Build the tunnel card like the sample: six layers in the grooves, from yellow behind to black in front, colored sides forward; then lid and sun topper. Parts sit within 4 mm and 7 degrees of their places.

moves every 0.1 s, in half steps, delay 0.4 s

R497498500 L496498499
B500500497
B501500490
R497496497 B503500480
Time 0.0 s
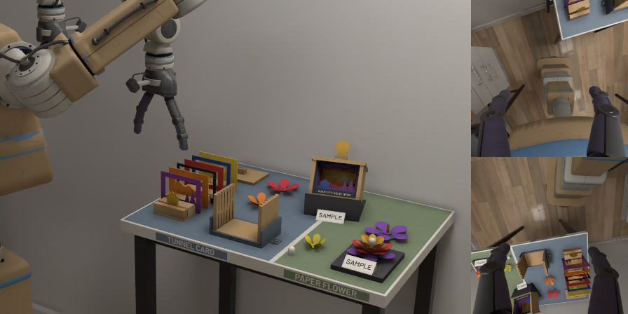C519 R460629650499600500427499568126t500426646i500574647e473542600 L398611683500600500573500431126t500575646i500426647e352533712

B504501469
B505501459
B506501450
B508501442
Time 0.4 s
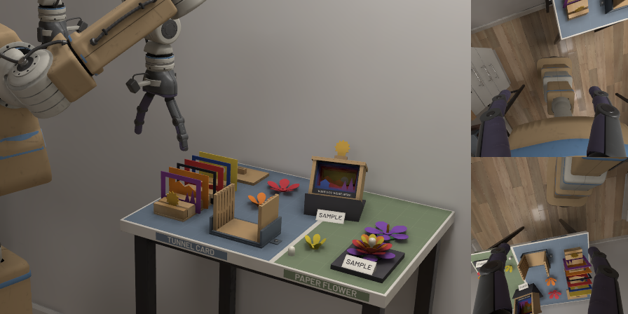C519 R460629649499600500428499570126t500426646i500574647e473542599 L399611682500600500572500430126t500575646i500426647e353533712

B509501434
B509501428
B510501422
B511502418
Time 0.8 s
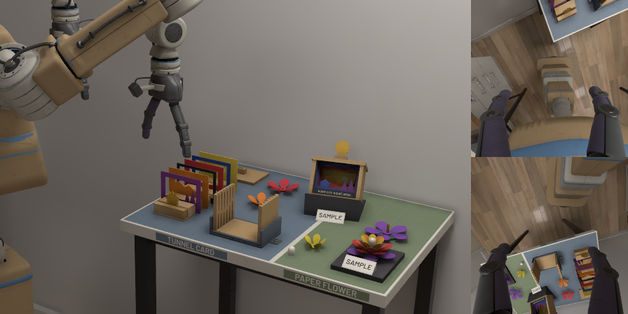C519 R464629638499600500438499578126t500426646i500574647e471542588 L407611679500600500562500422126t500575646i500426647e364533714

B511502416
B510501417
B511501416
B511501416
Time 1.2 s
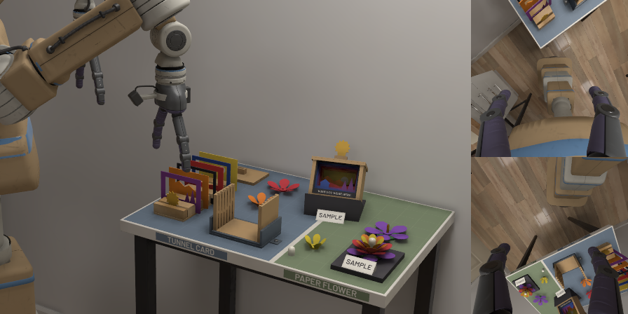C519 R468629619499600501455499590126t500426646i500574647e464542570 L421611671500600500544500410126t500575646i500426647e385533715

B511501418
L499498501 B509501425
B509501431
B508501437
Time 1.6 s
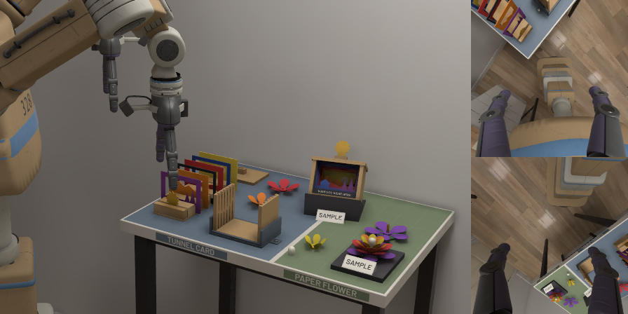C519 R467629597500600501478499598126t500426646i500574647e452542550 L434611659500600500522500402126t500575646i500426647e409533710

B507501445
B506501453
B505501462
B503501472
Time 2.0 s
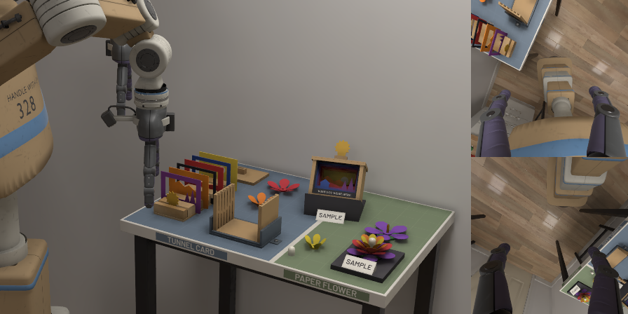C519 R462629578500600501499499600126t500426646i500574647e436542535 L443611646500600500500500400126t500575646i500426647e430533701

B502500483
hold
hold
hold
